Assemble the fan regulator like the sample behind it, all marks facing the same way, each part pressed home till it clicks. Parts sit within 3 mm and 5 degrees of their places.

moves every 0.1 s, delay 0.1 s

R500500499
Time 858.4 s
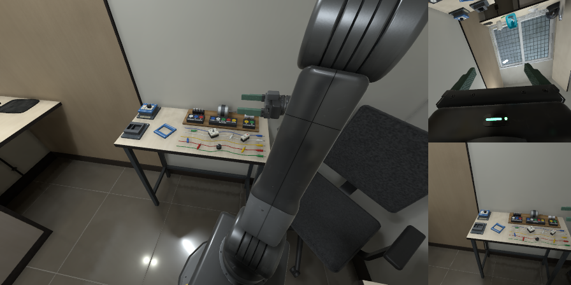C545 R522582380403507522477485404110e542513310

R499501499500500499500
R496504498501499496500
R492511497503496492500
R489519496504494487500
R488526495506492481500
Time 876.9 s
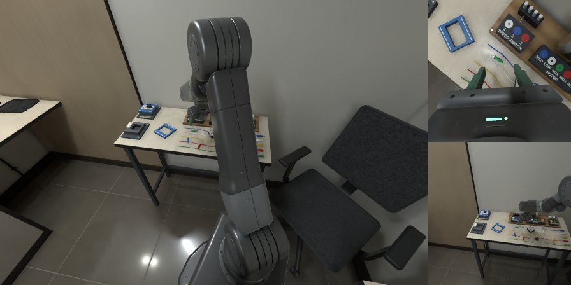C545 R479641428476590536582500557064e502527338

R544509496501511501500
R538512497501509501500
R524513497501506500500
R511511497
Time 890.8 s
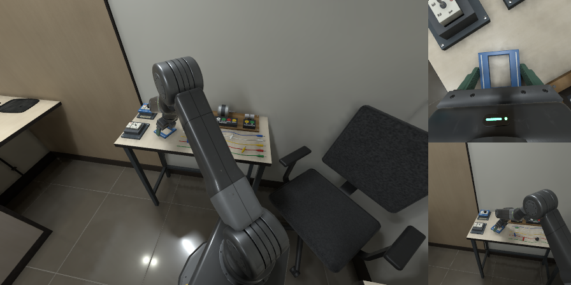C545 R429661434461588527557500582091e478549352

R497474499500499500500
R491465499500497500500
R477465499500492500500
R464470499500488500500
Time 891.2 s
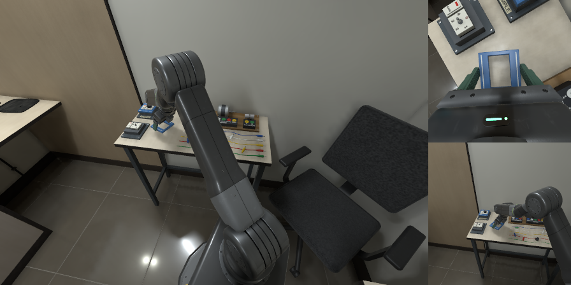C545 R426649434460588526554500584091e480545349

R455481499500486500500
R451490499500485500500
R451497500500485501500
R453501500501486501500
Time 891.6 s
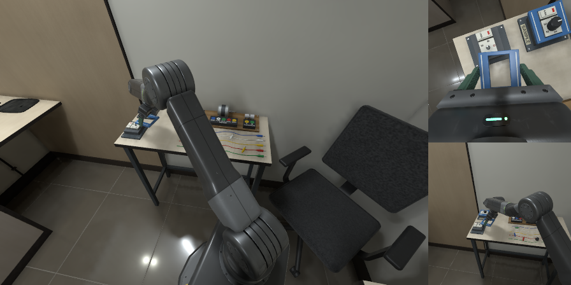C545 R406643434456589516535500594091e473550349

R458505499501487501500
R464508498500489501500
R478510499500493500500
R490510499500497500500
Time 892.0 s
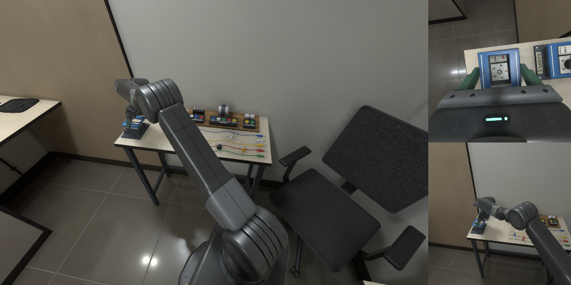C545 R389646433454588508517500598091e464564352

R498505499
hold
hold
hold
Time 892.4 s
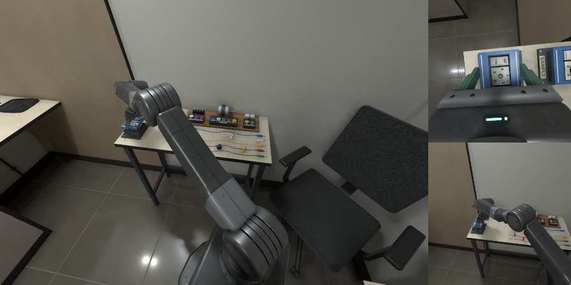C545 R387648433454588507516500599091e462567353

R500501500
R500504500500499500500
R501506499
R501506499
R500506499
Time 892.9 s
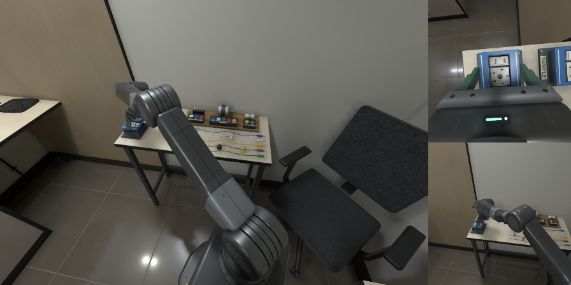C545 R387650433454588507515500599091e462568354

R500505499
R501503499
hold
R501499499
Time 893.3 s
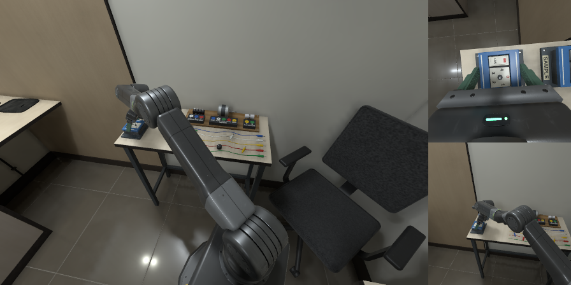C545 R387652434454588507515500599091e461570354

hold
hold
R500502499
R500505499
R499507500
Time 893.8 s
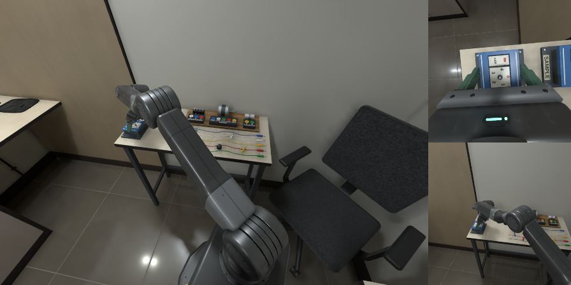C545 R387653434453588507515500599091e461570355

R499511500
R499514500
R499516500
R498517500
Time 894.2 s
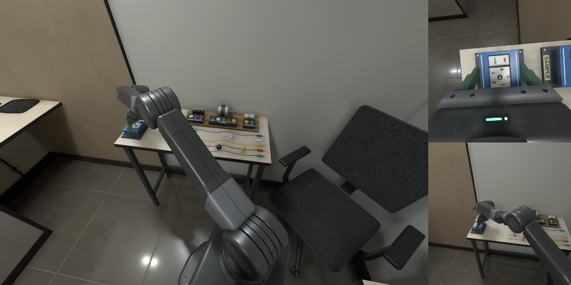C545 R386653434453588507515500599091e460571356

hold
hold
R499512500
R499507500
R500502500
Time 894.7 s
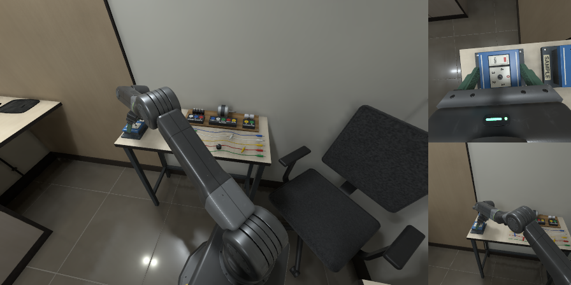C545 R386653434453588507515500599091e460571356

R500498500
R501497500
hold
hold
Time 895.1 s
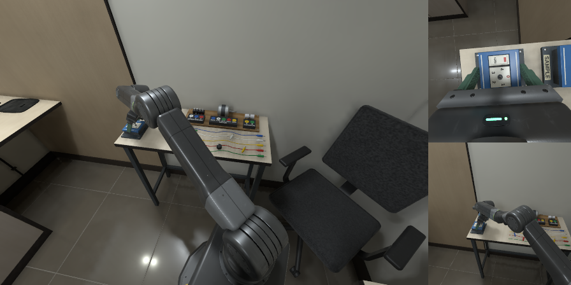C545 R387653434453588507515500599091e461570354

R500497500500500500515
hold
hold
hold
R501499499
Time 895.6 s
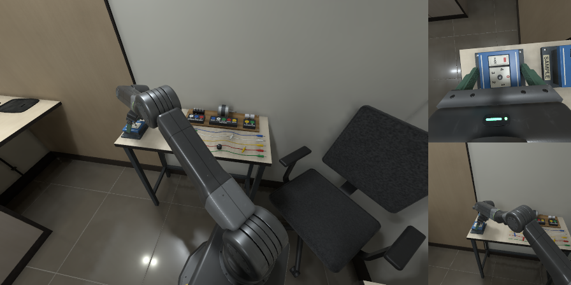C545 R387653434453588507515500599097e461569354

hold
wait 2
R501493499
R502486499500500500497
R509476497500501500500
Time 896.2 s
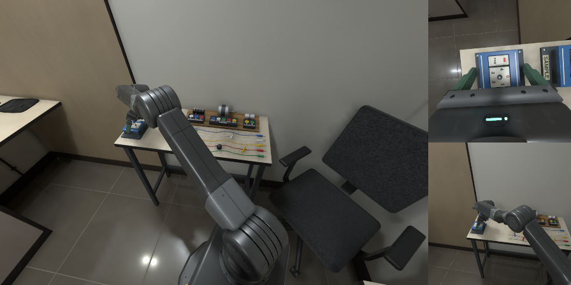C545 R387652434453588507515500599106e461569354

R518471494500502500500
R531474490500504499500
R543482487500506499488
R549490486500506499500
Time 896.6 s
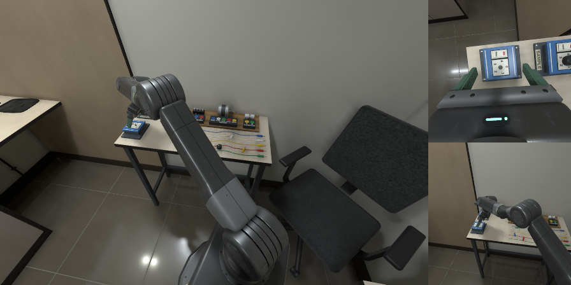C545 R395642431454588509518500598103e467558351

R551495486499506499495
R550499486499507499500
R550500486500507499495
R550501485500506499500
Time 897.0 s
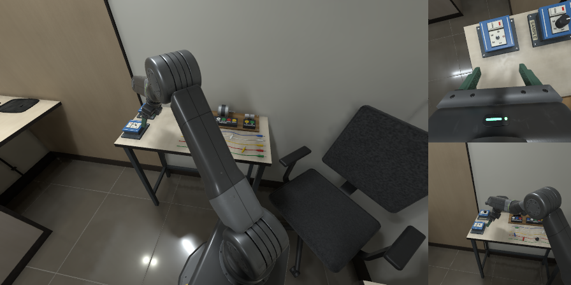C545 R416639426456589513528500596087e479542345

R551501485499506499494
R551501486499507499500
R550501486500507499495
R550501485500507499500
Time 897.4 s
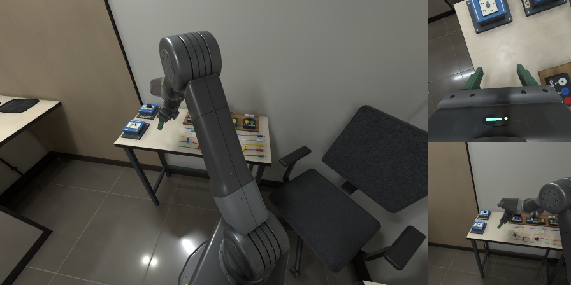C545 R439640420458589517538501593076e490532339

R550501485500507499495
R550501486500506499500
R550501486499506499494
R551501486499507499500
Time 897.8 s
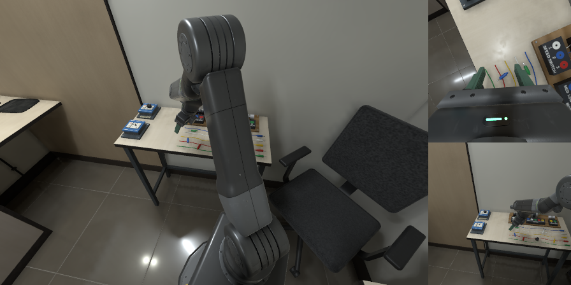C545 R458640415460589521546500589066e500525334

R551502485500507500495
R549503485501506500500
R549504486500506499495
R547507487500506499500
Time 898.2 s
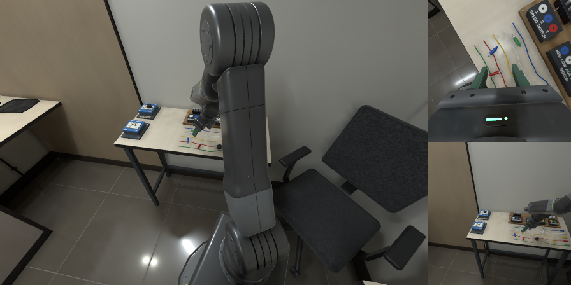C545 R482642408463589525556500583055e510521330

R545511487500506500497
R538518489500505500500
R529522492500504500500
R516520495
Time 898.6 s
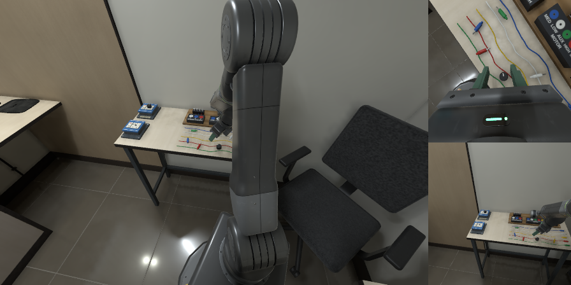C545 R500646404465589528562500578047e517520330

R506514497500501500500
R501508498
hold
hold
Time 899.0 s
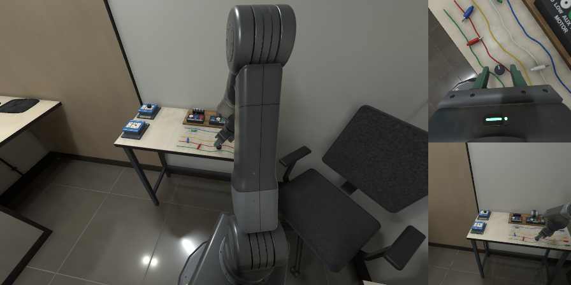C545 R506654402466589529565500576047e519522335

hold
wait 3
R499500499
hold
R500499499
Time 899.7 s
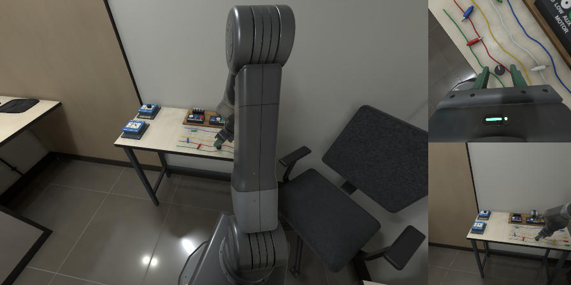C545 R505654402466589529565500576047e519522335

hold
R501500499
R501503499
R500507499500501500500
R500511499
R500513498
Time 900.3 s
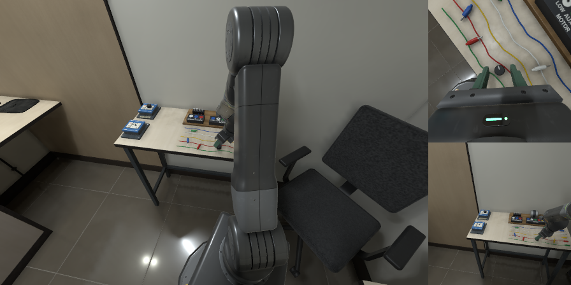C545 R505656402466590529565500576047e519523336

R501512499
R501509499
hold
R500500499
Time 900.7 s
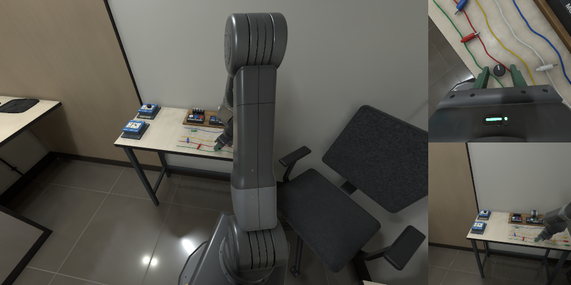C545 R506661402466590529565500576047e518526341

R500499499500500499460
R500499499500500499460
R500499499500500500460
hold
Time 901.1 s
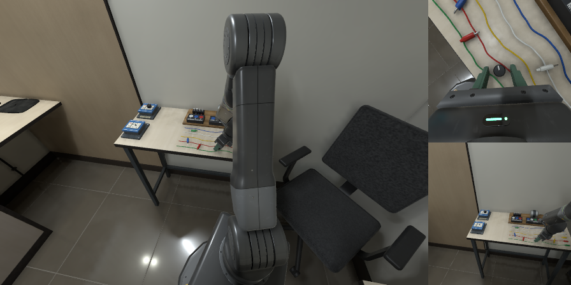C545 R505661402467590529565500576047e518526341

R501500499501500500463
hold
R501500499500500500500
hold
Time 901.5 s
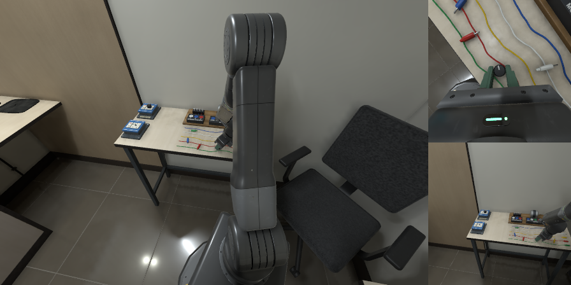C545 R506661402467590529565499576026e518526341

hold
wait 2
R500494499
R499486499
R494474501500502500500
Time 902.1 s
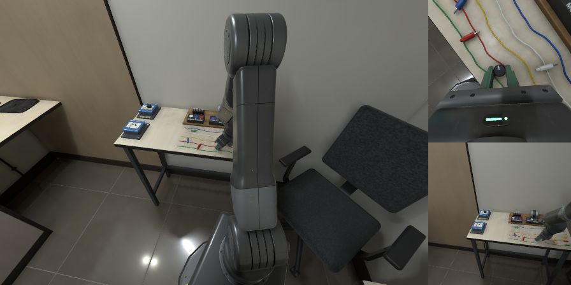C545 R506661402467590529565500576026e518525340

R487466503500504500500
R475467507500507500500
R463474510500511500500
R456482512501513500500
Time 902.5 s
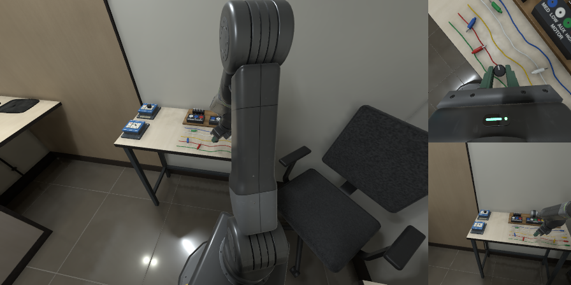C545 R499648404469590531570500572026e515520330

R454488513501514501500
R455493513500514501500
R456497513500514501500
R455498512500514501500
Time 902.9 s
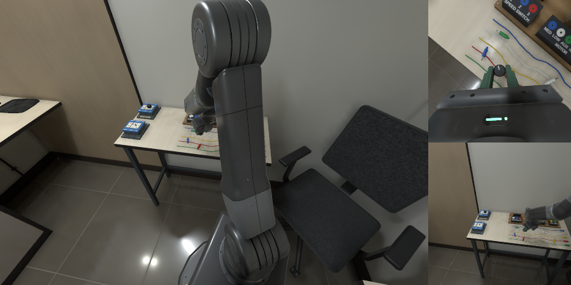C545 R480642410476590536583500556026e505520327

R454498512501514501500
R454499513501514500500
R453499513500515500500
R452499513500515501500
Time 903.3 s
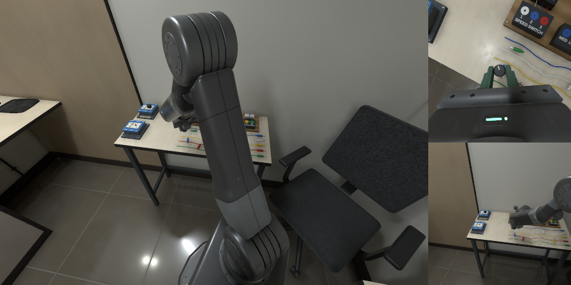C545 R459642415484590541593499538026e493525330

R452498513501515501500
R452498514501515501500
R453499513500514501500
R453499513500514501500
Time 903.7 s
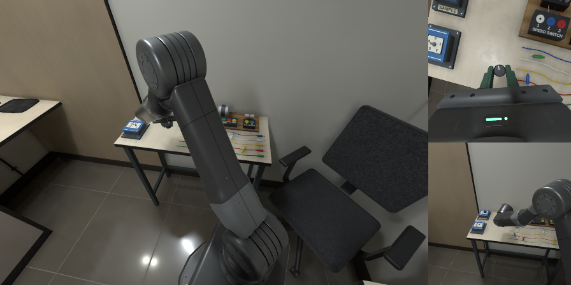C545 R438641421493590544599500516026e479533333

R452498513500514500500
R453499512500514500500
R455500512501514500500
R457500512501513500500
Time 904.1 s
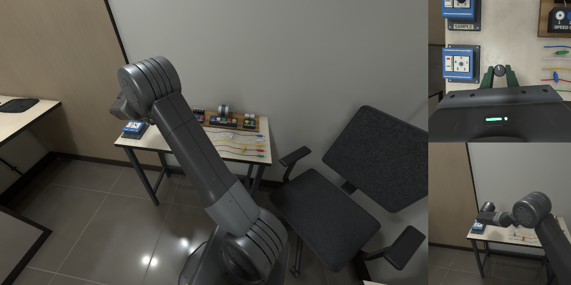C545 R417641427503590544600499494026e465546337

R458501511500512501500
R462503511500512501500
R467505509501510500500
R478507506501506500500
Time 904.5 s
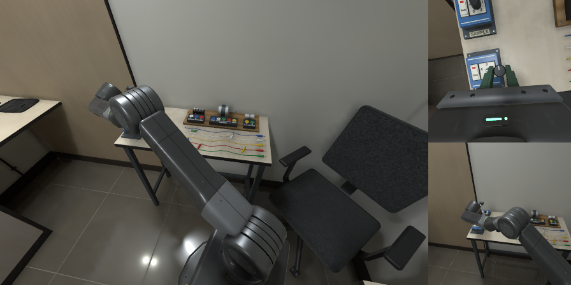C545 R400642431511590543597500477026e451566341

R489507502501503501500
R497503500
hold
R500499500500500500500
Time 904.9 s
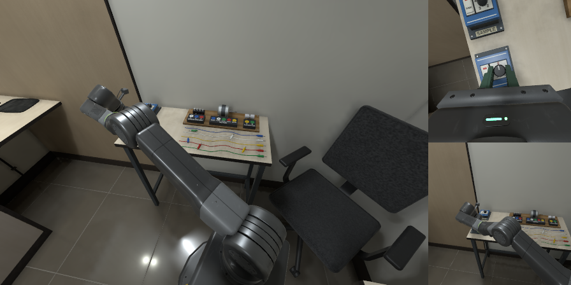C545 R392646433514590542595500468026e446577343

R501499500
hold
hold
R501502500
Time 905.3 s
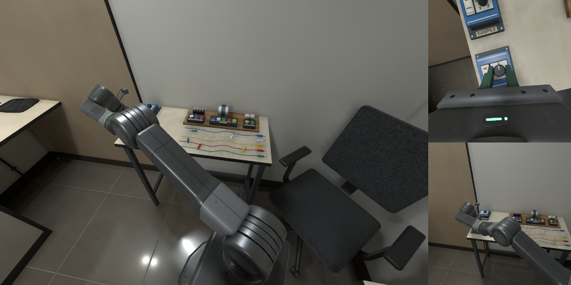C545 R392646434514590542595500468026e446578343

R501505500
R502507500
R502507499
hold
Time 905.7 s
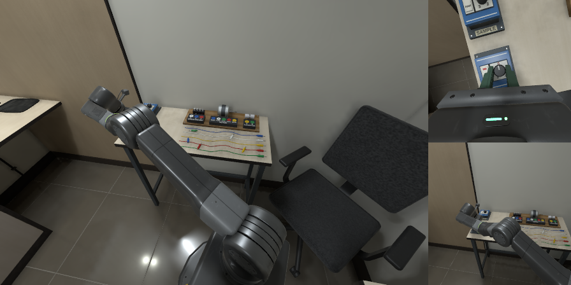C545 R392647434514590542595500468026e446578343

R501503500
hold
hold
R501503500
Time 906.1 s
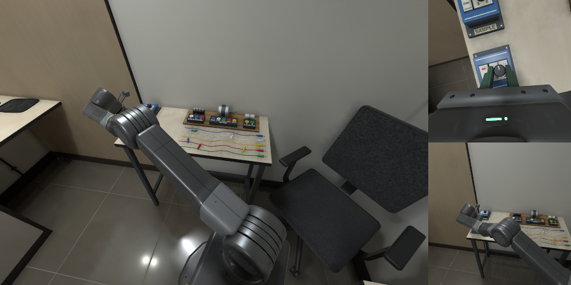C545 R392649434514590542595500468026e446579343

R501507500
R502509501
R502512501
R502513501
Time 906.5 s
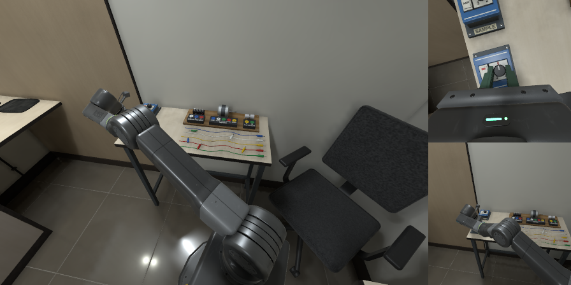C545 R392650434514589543595500468026e445579344

hold
hold
R502508501
R502505501
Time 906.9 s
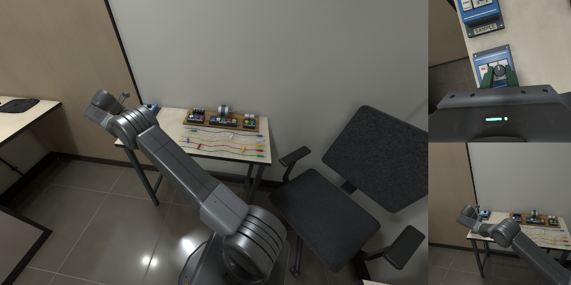C545 R391650434514589543595500468026e445580344

R501501500
R501498500
R501497500
hold
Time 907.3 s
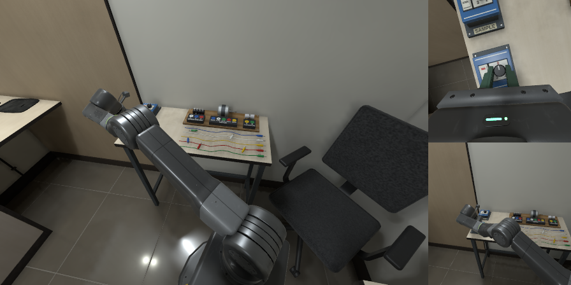C545 R392650434514590542595500468026e445579343

hold
R501497500500500500514
hold
hold
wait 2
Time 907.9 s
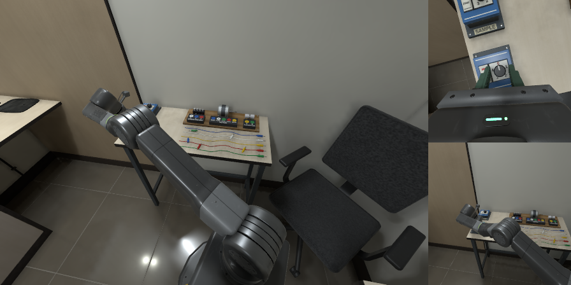C545 R392649434514590542595500468040e446579343

R501499499
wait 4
R502499499
hold
hold
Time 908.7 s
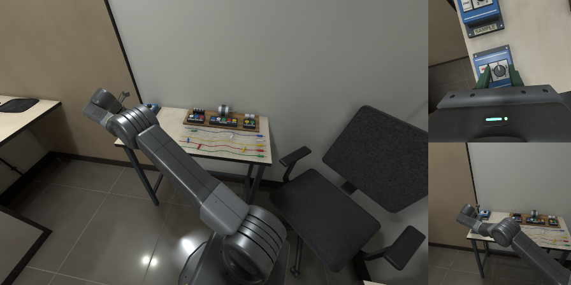C545 R392649434514590542595500468040e446579343

hold
R501494499
R502486499500500500510
R504475496
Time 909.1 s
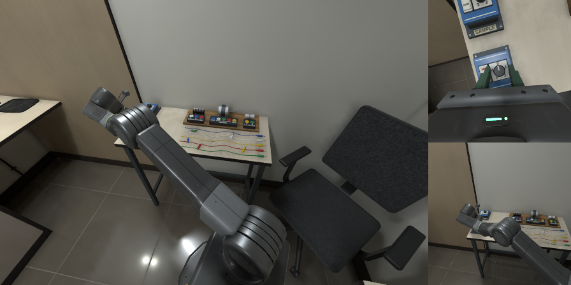C545 R392648434514590542595500468040e446578343

R507467492500500500538
R513466485
R518471481500500500518
R516480483
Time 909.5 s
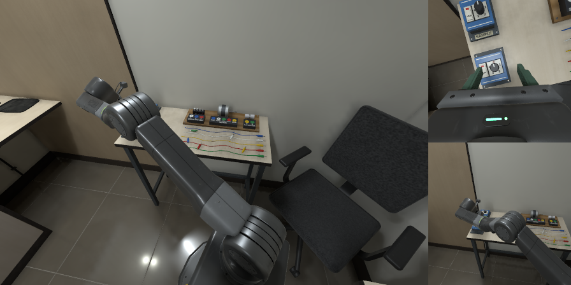C545 R396635429514590542595500468087e449567340

R510489489
R505496494
hold
hold
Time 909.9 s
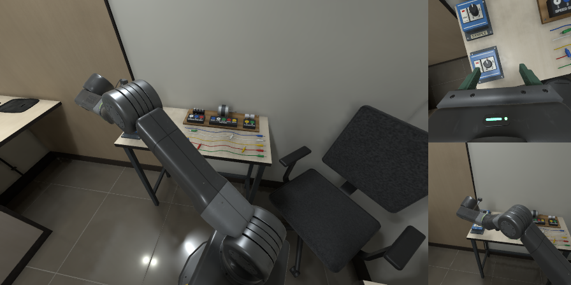C545 R400630425514590542595500468088e454557336

hold
hold
hold
hold
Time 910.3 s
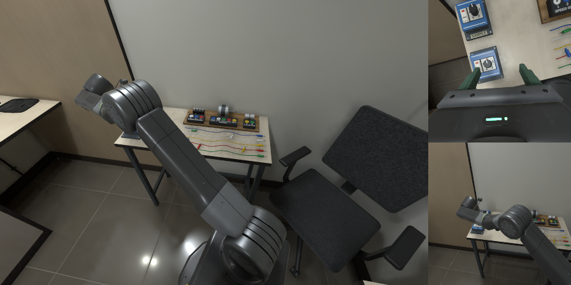C545 R400630425514590542595500468088e454557336

hold
hold
hold
hold
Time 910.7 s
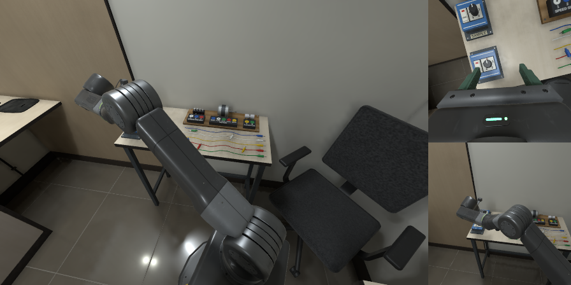C545 R400631425514590542595500468088e454557336

done
